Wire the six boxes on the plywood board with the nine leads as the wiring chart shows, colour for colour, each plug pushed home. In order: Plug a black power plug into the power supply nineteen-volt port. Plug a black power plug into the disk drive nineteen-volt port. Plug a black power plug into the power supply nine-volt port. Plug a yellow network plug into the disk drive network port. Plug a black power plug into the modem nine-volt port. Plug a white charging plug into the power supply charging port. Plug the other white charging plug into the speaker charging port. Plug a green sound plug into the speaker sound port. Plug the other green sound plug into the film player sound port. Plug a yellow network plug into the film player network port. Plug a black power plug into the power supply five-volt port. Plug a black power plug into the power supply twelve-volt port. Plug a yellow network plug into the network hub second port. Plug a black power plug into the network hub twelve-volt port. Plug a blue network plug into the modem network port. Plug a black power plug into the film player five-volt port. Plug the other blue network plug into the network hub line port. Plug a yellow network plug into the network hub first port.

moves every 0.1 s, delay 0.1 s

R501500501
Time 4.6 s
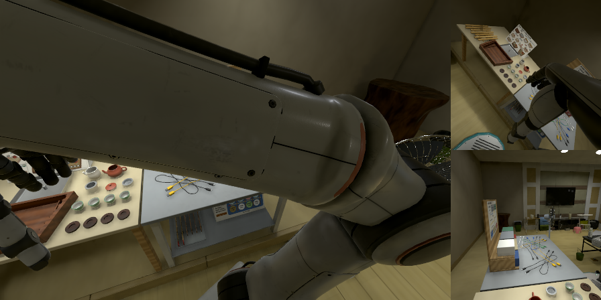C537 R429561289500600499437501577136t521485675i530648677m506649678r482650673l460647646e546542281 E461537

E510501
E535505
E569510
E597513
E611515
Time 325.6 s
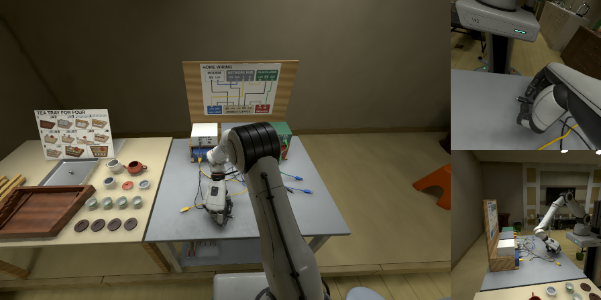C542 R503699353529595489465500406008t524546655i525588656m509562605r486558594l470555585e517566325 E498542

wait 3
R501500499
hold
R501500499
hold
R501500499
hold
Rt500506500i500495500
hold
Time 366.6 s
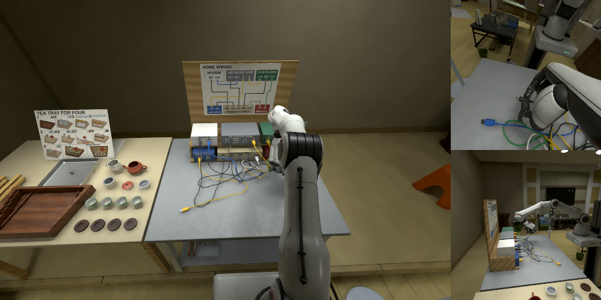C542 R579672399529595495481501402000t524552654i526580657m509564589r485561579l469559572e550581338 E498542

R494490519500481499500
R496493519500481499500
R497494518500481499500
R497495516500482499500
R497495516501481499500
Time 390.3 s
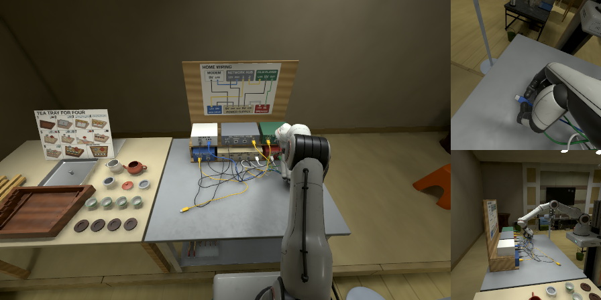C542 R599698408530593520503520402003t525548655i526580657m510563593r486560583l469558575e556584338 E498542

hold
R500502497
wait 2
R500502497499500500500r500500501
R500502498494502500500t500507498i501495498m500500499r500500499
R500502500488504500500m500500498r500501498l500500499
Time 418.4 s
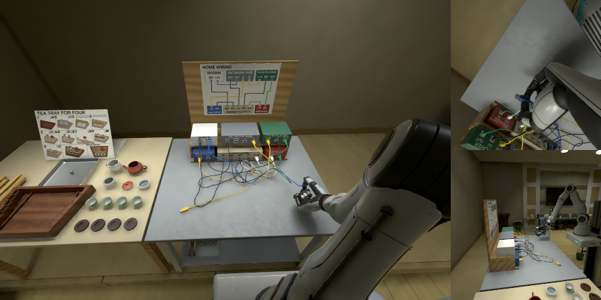C542 R594675385482511598503599490000t524550654i526579656m509564589r486561580l469559572e567543290 E498542

hold
hold
hold
hold
hold
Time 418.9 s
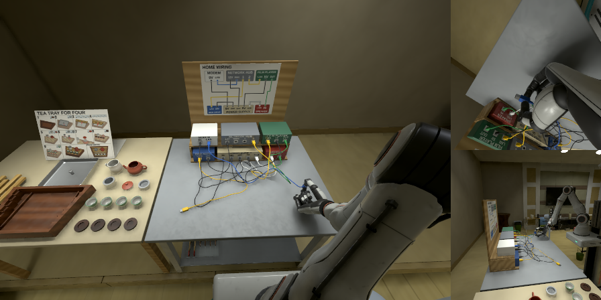C542 R595676385483504598501600497000t524550654i526579656m509564589r486561580l469559572e571546292 E498542

hold
hold
hold
hold
hold
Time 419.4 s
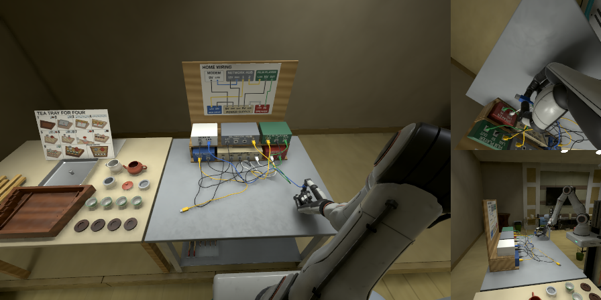C542 R595676385483504598501600497000t524550654i526579656m509564589r486561580l469559572e571546292 E498542

hold
hold
hold
hold
hold
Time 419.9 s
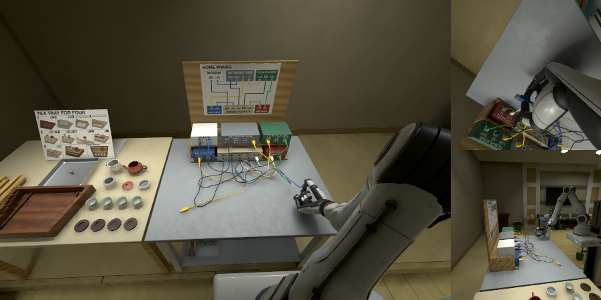C542 R595676385483504598501600497000t524550654i526579656m509564589r486561580l469559572e571546292 E498542

R500502500494500498500
R500505500488500495500
R499506500484500494500
R499507500483501494500
R501505501484501494500
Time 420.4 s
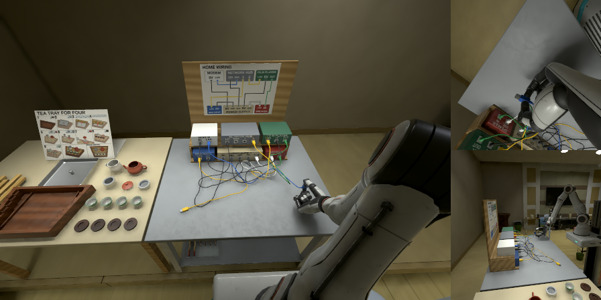C542 R594679385483519597506598482000t524550654i526579656m509564589r486561580l469559572e567544291 E498542

R500505501486501495500
R500505501488501496500
R500504501490501496500
R500503501491501497500
R500503501491501497500
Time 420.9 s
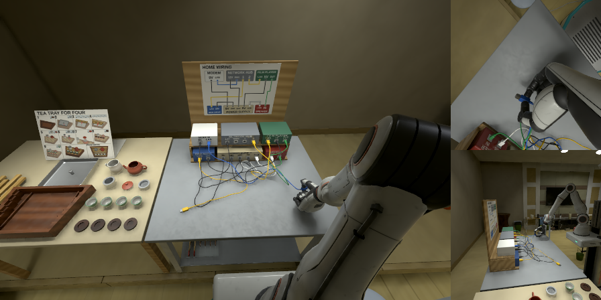C542 R595684385487543589514590458000t524550654i526579656m509564589r486561580l469559572e560542291 E498542

R499504501491500497500
R499504502491500497500
R499505501491501497500
R500504501491501497500
R499505501489501497500
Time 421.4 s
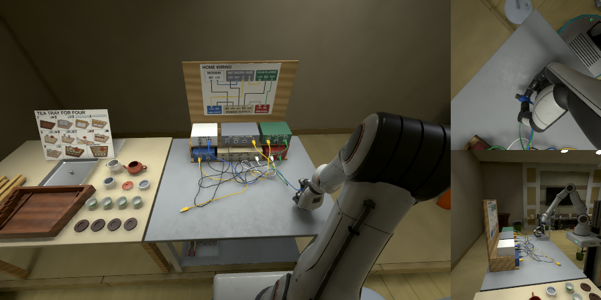C542 R595687385491560580519580443000t524550654i526579656m509564589r486561580l469559572e558543295 E498542

R499507502486501496500
R499508502485501495500
R500508502485501494500i501494497
R500505501489501496500t500503499i500497499
R500501499495501498500t500499500i500499500
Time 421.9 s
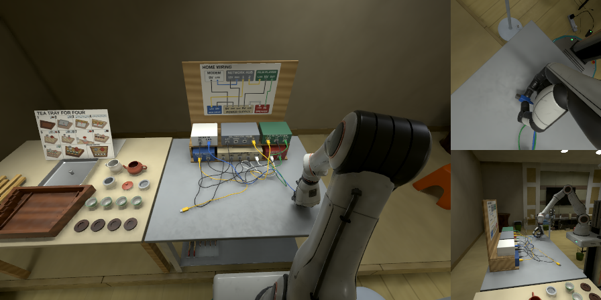C542 R595692385497578562525561425000t524550654i526579656m509564589r486561580l469559572e557547304 E498542

R500498496i500501500
R500496495t500499500i500502500
R500493497496502498500t500498499i500503499
R498490500490504495500t500497499i500503499
R495489503487506493500t500491501i499510499m500498507r500498505l500499502
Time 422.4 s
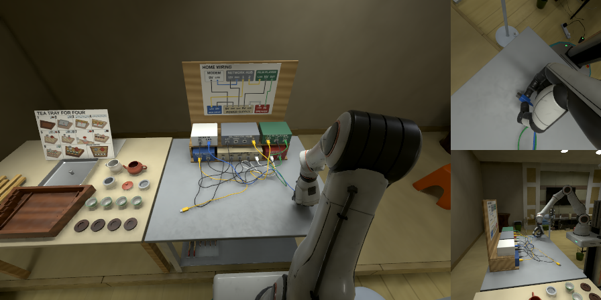C542 R595690384501582557525555420005t524547654i526583656m509564589r486561580l469559572e555547305 E498542

R492489503485507492500t500494500i499508500m500497510l501497508
R490492502484506493500t500497500m500498511r500496506l500498505
R488496502484506493500t500501500m499500509r500498507l501497505
R487499501484506492500r500499506l501498504
R486500501484506492500r500501505
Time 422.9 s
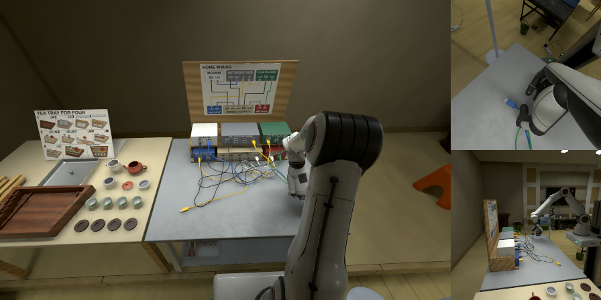C542 R592687383516593534521530407013t524541654i525591656m509561602r486557587l469556579e552553314 E498542

R486501501484506493500m500501502r500500503l501500503
R487502501484505493500r500500503
R490501501488504495500l500501502
R495501500
hold
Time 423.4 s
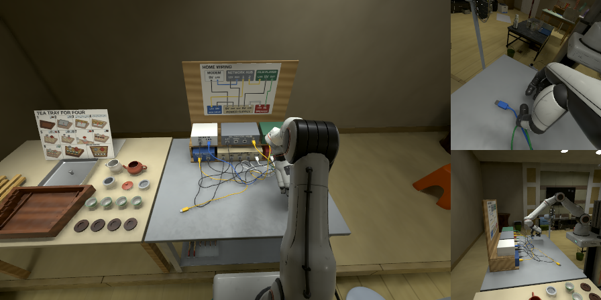C542 R586687382530595505514500401013t524542655i525591656m509562605r486557594l470555584e548566328 E498542

R499500498500500500500
hold
hold
R506502503500502502500t500501500
R515507508500505505500t500503499i500497499m500500498r500500497l501500498
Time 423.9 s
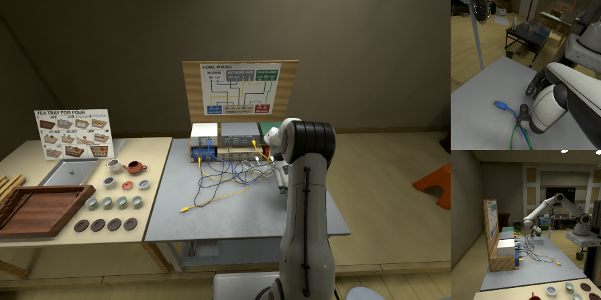C542 R586687382530595504514500401013t524542655i525591656m509562605r486557594l470555584e549567329 E498542

R522511511499507507500t500501500i500499500m500500501r500500499l501500500
R525512512499508508500t500502499i500497499m500500499r500500498l500500499
R521514510500507508500t501504499i501496499m500500495r500500496l500501497
R514516507501506506500t500499500i500499500m500500501r500500501l500500501
R507515503501503503500t500502500i500498500m500500501r500501500l501500500
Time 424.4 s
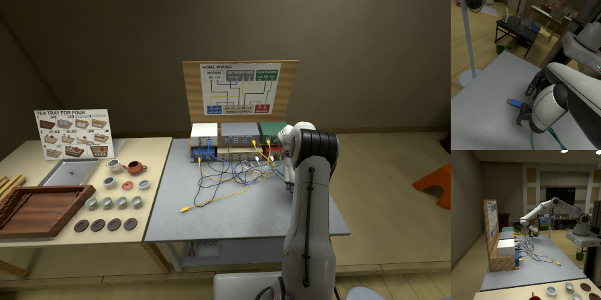C542 R596694388517598499500499400007t525546654i525588655m509562601r486557590l470556582e559580336 E498542

R503512501501501501500t499498501i499502501m500500503r500500503l500500503
R500507500t500499501m500500502
hold
hold
hold
